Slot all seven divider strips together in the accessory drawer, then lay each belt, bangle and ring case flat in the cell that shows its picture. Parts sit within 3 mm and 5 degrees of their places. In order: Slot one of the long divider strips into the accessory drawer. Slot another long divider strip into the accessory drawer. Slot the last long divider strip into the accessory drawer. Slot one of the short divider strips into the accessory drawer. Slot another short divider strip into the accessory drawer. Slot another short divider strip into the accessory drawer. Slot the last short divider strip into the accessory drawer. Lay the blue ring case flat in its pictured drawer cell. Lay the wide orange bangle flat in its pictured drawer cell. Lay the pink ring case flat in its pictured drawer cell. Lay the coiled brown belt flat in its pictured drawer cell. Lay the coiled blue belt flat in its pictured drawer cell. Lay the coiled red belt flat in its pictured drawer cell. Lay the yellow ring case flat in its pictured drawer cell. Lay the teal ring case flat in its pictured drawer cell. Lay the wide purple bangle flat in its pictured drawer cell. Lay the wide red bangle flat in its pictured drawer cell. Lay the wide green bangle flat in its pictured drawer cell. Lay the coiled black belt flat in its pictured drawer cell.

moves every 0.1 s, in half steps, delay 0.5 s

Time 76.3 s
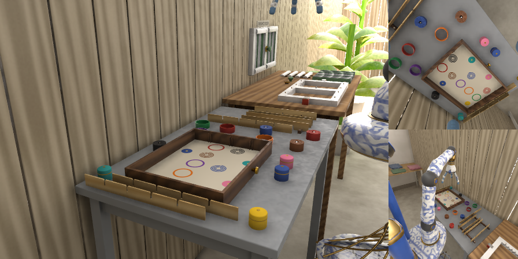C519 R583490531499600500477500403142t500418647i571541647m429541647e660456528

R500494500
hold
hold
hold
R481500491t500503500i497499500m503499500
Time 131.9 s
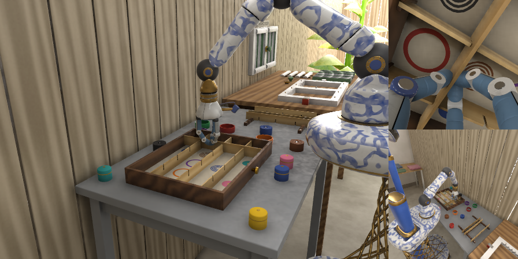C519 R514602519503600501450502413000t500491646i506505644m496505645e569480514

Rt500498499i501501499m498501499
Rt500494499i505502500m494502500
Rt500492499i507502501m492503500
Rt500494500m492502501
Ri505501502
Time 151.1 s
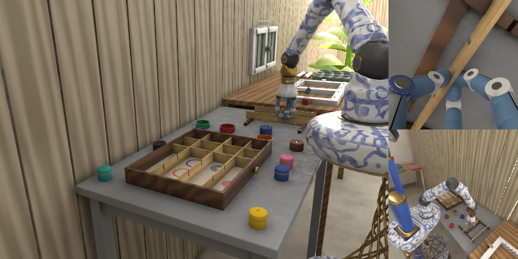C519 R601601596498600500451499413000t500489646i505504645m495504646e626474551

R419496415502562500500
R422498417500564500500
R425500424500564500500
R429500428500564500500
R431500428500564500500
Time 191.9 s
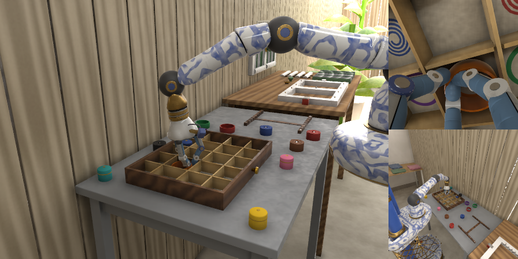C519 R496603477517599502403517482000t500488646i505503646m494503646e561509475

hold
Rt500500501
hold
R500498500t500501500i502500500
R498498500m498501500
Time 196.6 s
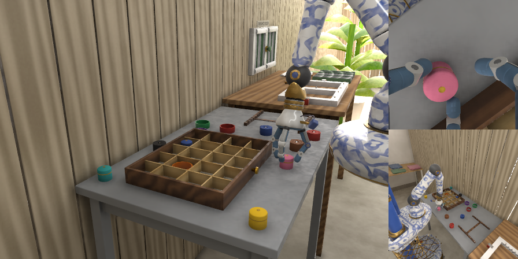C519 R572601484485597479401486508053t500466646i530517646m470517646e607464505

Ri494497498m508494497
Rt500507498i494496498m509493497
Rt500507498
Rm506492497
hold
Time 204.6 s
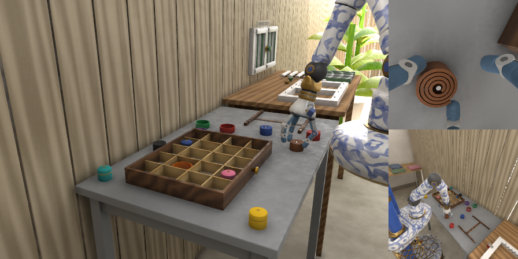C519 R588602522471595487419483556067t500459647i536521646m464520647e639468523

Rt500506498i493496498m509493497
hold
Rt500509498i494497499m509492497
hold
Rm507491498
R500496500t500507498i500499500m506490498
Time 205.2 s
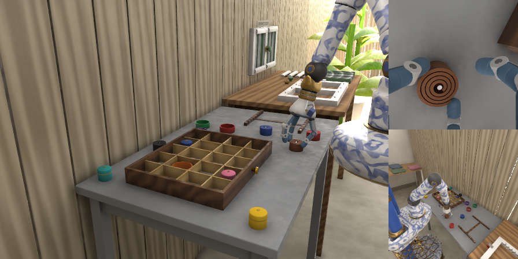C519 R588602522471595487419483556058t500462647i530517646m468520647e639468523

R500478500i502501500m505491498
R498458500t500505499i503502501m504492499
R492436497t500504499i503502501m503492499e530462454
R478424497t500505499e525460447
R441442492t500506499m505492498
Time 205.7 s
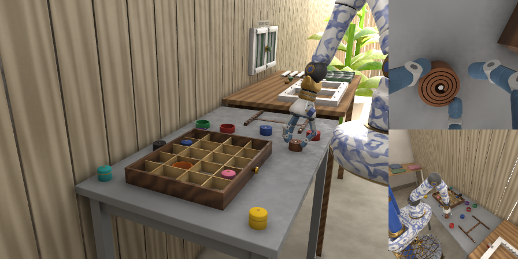C519 R588602522471595487419483556051t500464647i523514645m470521646e639468523

R401470485t500507499i499499500m507492498
R379488482i498499499m508491497
R377496482
R377500482i499500500m507492498
R378500480t500506498i501501500m505493498
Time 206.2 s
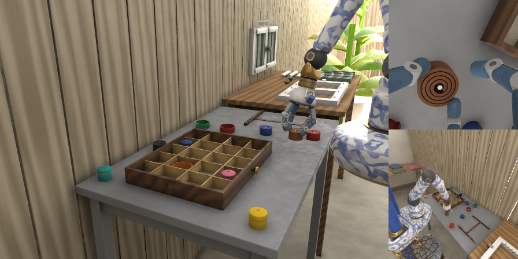C519 R586589522472595487419483556054t500463647i526515645m468519647e644460513

R380500480500502502500
R378500480t500505499i502501501m504493499
R379500482t500506499i501500500m505493498
R381500482t500508498i498499499m508491497
R393502484i497498499
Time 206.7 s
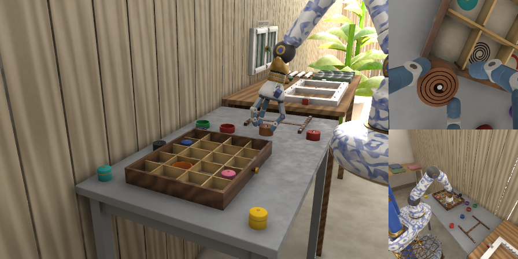C519 R553585517472595486418484556053t500463647i525514645m469519647e618464512

R409508486
R435514491
R458518494
R480514499t500507499i501501501m506491498
R496504501500500500500
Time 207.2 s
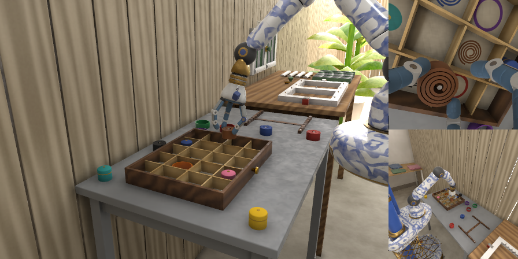C519 R523585511472595485419485557054t500463647i526515645m468519647e600472510

R500498500i502501500m505491498
Rt500506498i502501500m505492498
Rt500505499i502501500m504493499
Ri502501501m504494499
R500508502t500507498i500499500m506492498
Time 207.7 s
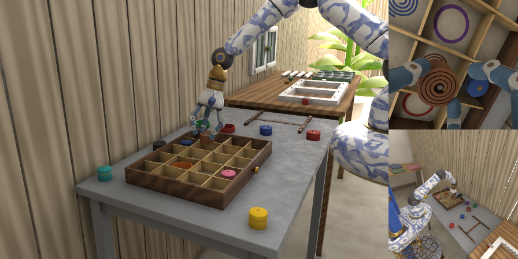C519 R507589509472595485419485557052t500463647i524514645m469519647e589480508

R498524502502498502500t500508498i498499499m508491497
R498536502
R500540500500498500500
R500536500
R500528500
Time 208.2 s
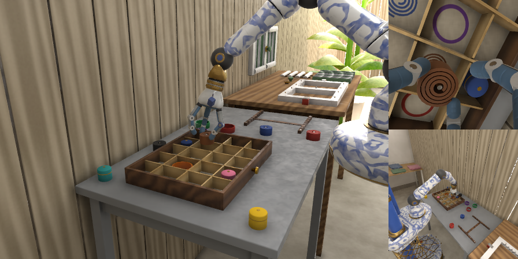C519 R507589509472595485419485557054t500463647i526515645m468519647e589480508

R500516500t500504499m504496499
Rt500501500m500500501
Rt500499500i501501500m499500500
Rt500498500i502501500m498500500
Rt500497500i503502500m498500499
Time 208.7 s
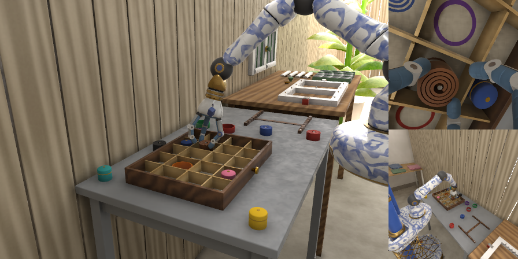C519 R506598509472595485418484555053t500463647i525514644m468519647e586485510

hold
hold
Rt500501500i505503501
Rt500501500i506503502m500499500
hold
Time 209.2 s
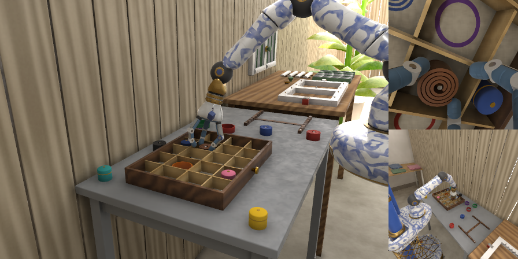C519 R506600509471595485418484555055t500462647i525515644m467521647e585487510

Ri504502501
hold
hold
R500480500
R504460503t500497500i503501500m498501500
R524456519t500494500i506503500m495503500
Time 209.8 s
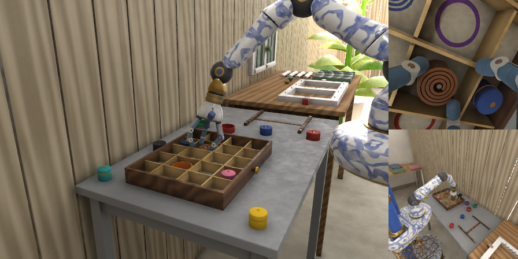C519 R506600509471595485418484555063t500461647i533519646m465520647e585487510

R545462540t500494500
R567472559500500498500e558472534
R581486571
R586496578500500498500
R588500578500500498500
R589500576501500496500
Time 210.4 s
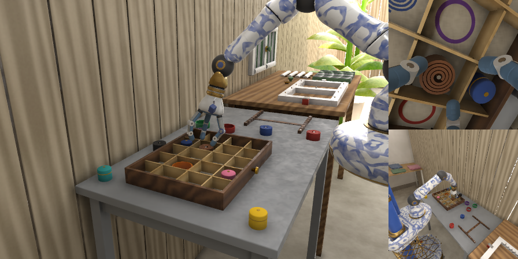C519 R508593511471595486418484556067t500458647i536520646m464521647e588482510

R588500578
R590500579501500496500
R587500576
R586500578503500496500
R585502576
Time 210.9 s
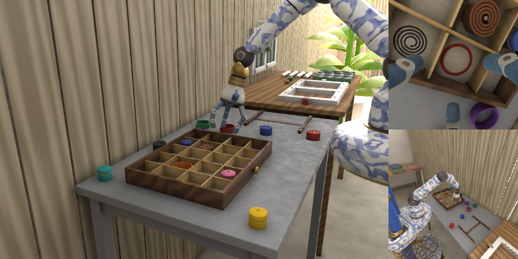C519 R530590530472595487418484555075t500455647i539522646m461523647e605476519

R578508567
R565514557500502498500
R543522538
R523526521500500498500
R511518510
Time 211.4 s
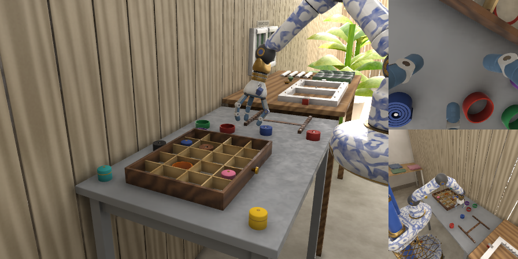C519 R556590553475596488418485555075t500455647i539522646m461523647e625476528

hold
hold
hold
R500516500t500502500i497499500m503498500
R500530502502500500500t500506499i493496499m507496499e498520512
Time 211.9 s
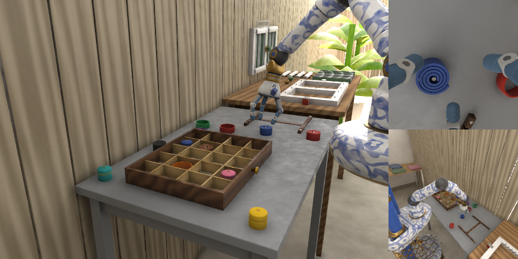C519 R569594564476596488418486556075t500455647i539522646m461523647e630480532

R500534502t500502500i498499500m502499500e498522514
R500528500t500499500i501501501m499501500e494518511
R500516500i503502501e495510505
Re498504502
hold
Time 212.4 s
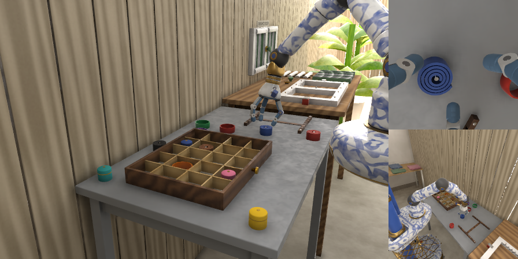C519 R570598565476596488418486556073t500455647i539522646m462522647e630482534

Rt500503500i497498500m502499500
Rt500505500i496497500m504498500
Rt500505500i496497500
Rt500505500i495497500m504497500
Rt500505500i495498500m504497500
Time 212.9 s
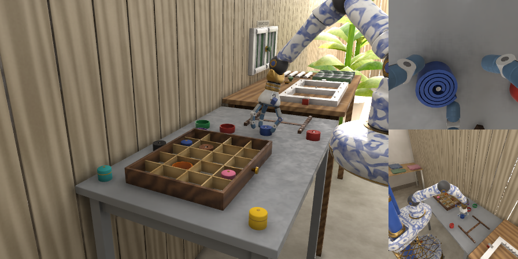C519 R569603565476596489418486556072t500456647i538522647m462522646e629485535

Ri496498500m504497500
Ri497498499m503498499
Rt500505498i494496498m508495498
Rt500506498i494496498
Rt500508498i493496498m509493498
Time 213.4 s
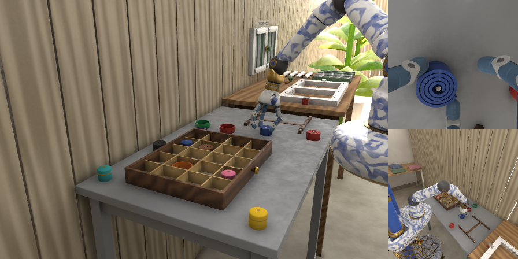C519 R569602565476596489418486556062t500461647i533519647m466520647e629485535

hold
Rm507492498
Rm506491498
R500496500t500506499i501501500m505491498
R500478500i502501501m504492499
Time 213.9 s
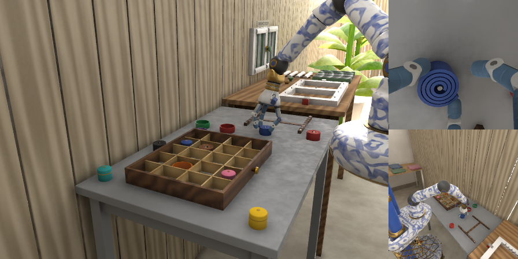C519 R569603565476596489418486556053t500463646i525514645m469520646e629485535

R498454498t500505499m503492499
R495432491i502501501
R487422478500502498500
R463442445t500505499m504494498
R441470413498504500500i501501500
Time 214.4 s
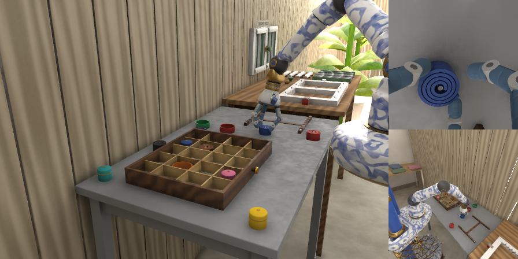C519 R569602565476596489418486556051t500463646i523513644m469520646e629484535

R431488398498506500500
R433498396500506500500m505493498
R431500394500504500500t500506499i498499500m506492498e452482463
R431500396498504500500t500507499m507492498e450486463
R431498396498506502500t500507498i497498499m508492498e445488456
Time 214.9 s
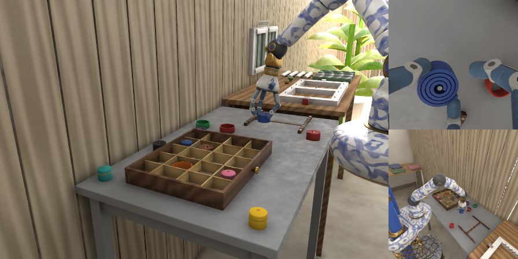C519 R564586557476597490419486557053t500463647i525514645m468519647e629474527

R431498396500506502500m507492498e444492450
R433498396500506500500t500506499i501500500m505493499
R433500396500506500500t500505499i502501501m504493499
R429500394500506502500t500504499i503502501
R433500398500504502500m504494499
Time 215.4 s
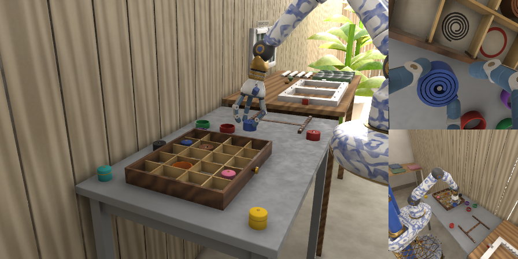C519 R545585528476597490422487561052t500463647i524514645m468519646e615467515

R440502407500504500500i502501500
R446506420
R462512440500502502500t500506499i499499500m506493498
R477518463i497499499m508492497
R488512482t500507498i496498499
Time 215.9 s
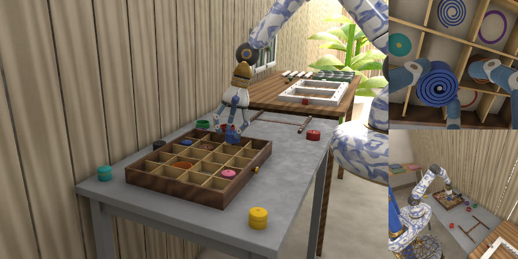C519 R526586499475596491426487565053t500463647i525514645m467519647e599466500

Ri498499499
Rm506493498
Rt500506499i501501501
R500502500m505493499
R496514499
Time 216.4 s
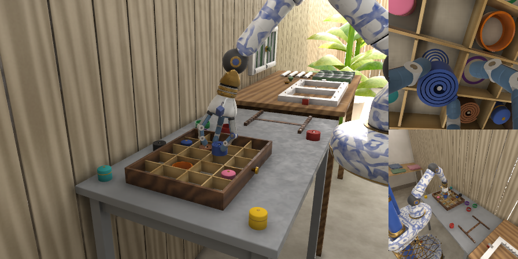C519 R515589482475596492427487567053t500463647i525514645m468519647e588469488

R494530497498498498500
R496540497t500505499i501500500m504493498
R500540500t500504499i502501500m504494498
R500532500t500503499i503501500m503495499
R500522500t500502499i502501500m502496499
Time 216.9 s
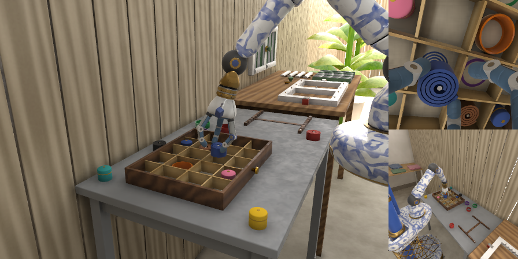C519 R515590482474596491427486567053t500463647i524514645m468520647e587471488

R500510500t500501500i499500500m501499500
R502502500t500501500m500501500
Rt500499500i499500500m499501500
Rt500498500i501501500m498501500
Rt500497500i503501500m498501500
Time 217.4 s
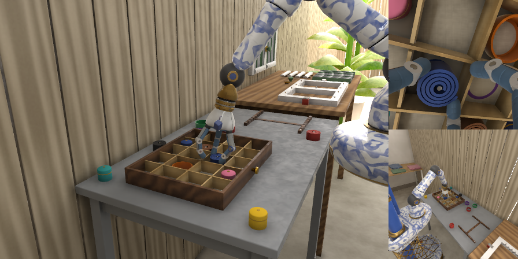C519 R514599481475596490426488566054t500463647i526515645m467519647e582476489

Rm497501500
Rt500499500i502501500
hold
Rm498501500
Rm498501500
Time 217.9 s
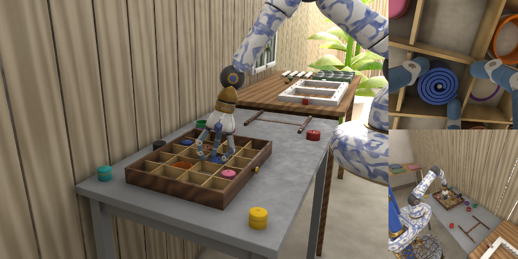C519 R514600481475596491426488566057t500461647i526515645m466521647e581476489

hold
Rm498501500
R500496500
R500478500m498500500
R502460500503500496500t500498500i504502500m497501500
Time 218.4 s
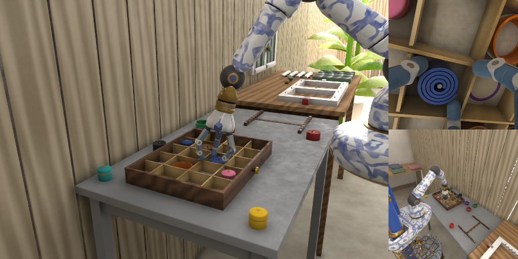C519 R514600481475596491426488566061t500460647i528516645m465522647e581476489

R512458504509500475500t500497500i508504501m499500500
R521468507516502454500i508504501e481508463
R519494509517502450500i506503501m501499500e460534466
R517516508516502454500e449552471
R510518503510502471500
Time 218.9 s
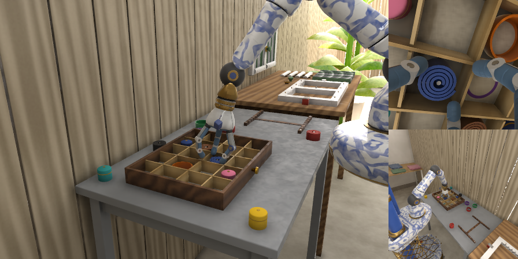C519 R514597482476597491426488566062t500460647i528517646m463522647e582475489

Ri501501500
R502500500502500498500
hold
hold
hold
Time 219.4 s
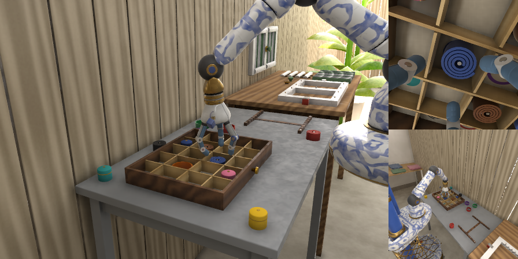C519 R520595484514599503426508567070t500457647i537521647m462522647e575481481

hold
R498510500
R498520500498498502500
R498518500
R500512500500500500500
R500508500
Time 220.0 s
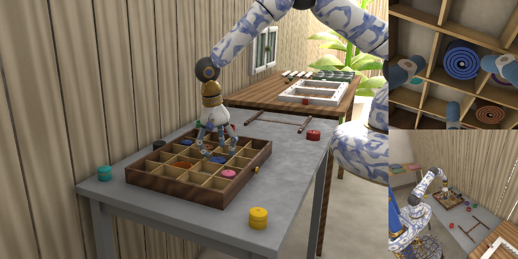C519 R520595484514599504426508567071t500457647i537521647m462522647e575481480

R500506500
R504502501
R506500501
R504500501
R504500503
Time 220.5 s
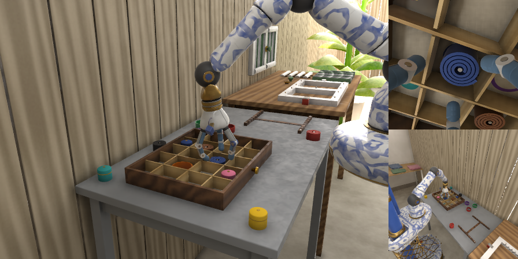C519 R520599483514599504426508567071t500457647i537521647m462522647e573484480

hold
hold
hold
R500478498
R506460503t500497500i502501500m498501500
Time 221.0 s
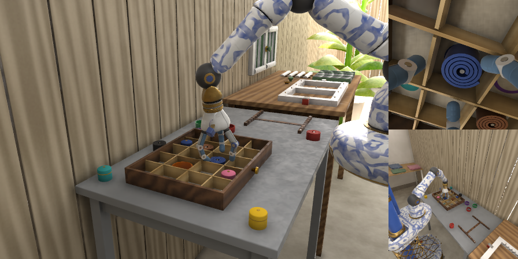C519 R521599484514599504426508567071t500457647i537522647m462522647e573483480

R528456518497498504500
R554460537497496508500
R580474553497494510500
R595490563495492509500
R600498568494492511500
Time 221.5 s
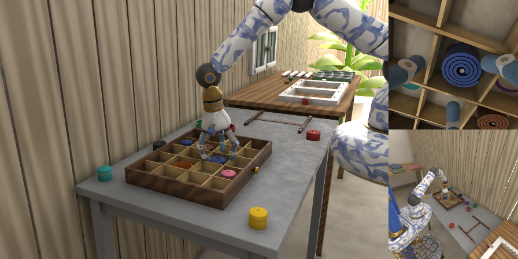C519 R521596484514599504426508566071t500457647i537522647m462522647e575481480

R602498568494490513500
R602498568494490515500
R602500570492490515500
R600502568492490515500
R600502568492488515500
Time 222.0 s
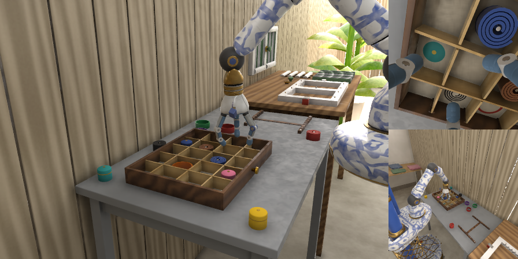C519 R537589494506600502422504563075t500454647i539523647m461523647e589468486

R600500568490488515500e604498564
R604500568490488515500e615506564
R604502570490490515500
R602502570490490515500
R602502570490490513500
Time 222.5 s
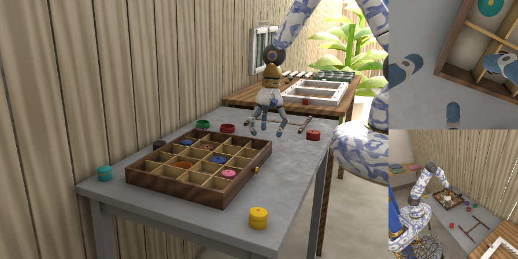C519 R564589513491600496417495555075t500454647i539523647m461523647e611459499

R600502568492492511500
R589508560495494509500
R574514550495494507500
R552522535495496505500
R532528520498498502500
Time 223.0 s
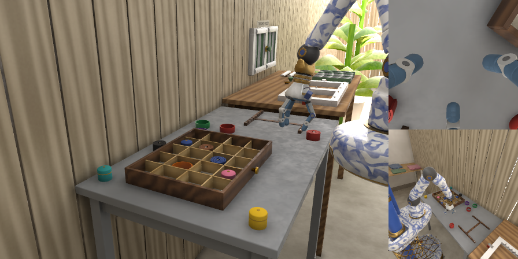C519 R590589532478596486413487547075t500454647i539523647m461523647e641461514

R515520510
R504506503
hold
R498498500500500500500
hold
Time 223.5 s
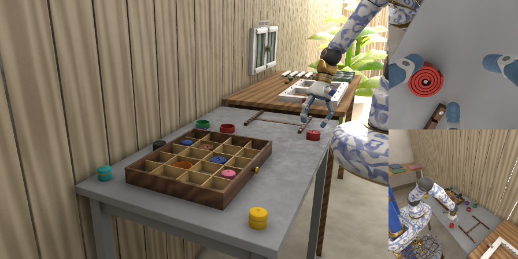C519 R612592546470593479411481542075t500454647i539523647m461523647e661469521

R500502500t500501500m501500500
R500516502t500504499i495497499m505497499
R499530504t500501500i499500500m501500500
R499534504
R500530500t500499500
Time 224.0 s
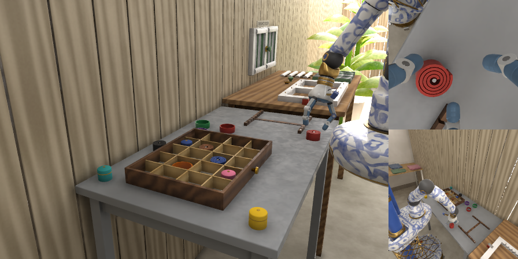C519 R614595548470593479411481542075t500454647i539523647m461523647e662471522

R500518500
Ri501500500m499500500
hold
Rt500503500i498498500m502498500
Rt500505500i496497500m504497500
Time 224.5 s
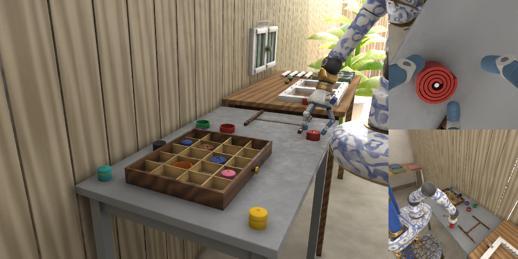C519 R613601548470593478411481542072t500456647i537522646m462522647e662475526

R500498500500498500500
Rt500505500i496498500m504498500
R500500500t500505500i496498500m505498500
Ri496498500m504498500
Rt500502499m503498499
Rt500504499i494497498m507495498
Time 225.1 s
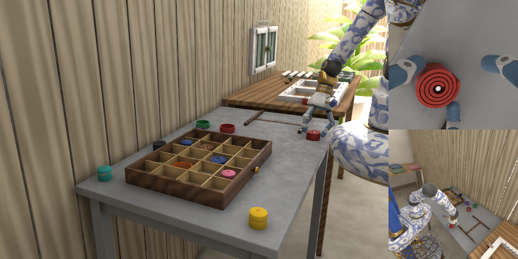C519 R613602548470593479411481542067t500459646i536520647m464521647e662476527

Rt500505499i494496498m508494498
Rt500508499i493496498m509493498
hold
Rt500508498m507492498
Ri498499500m506491498
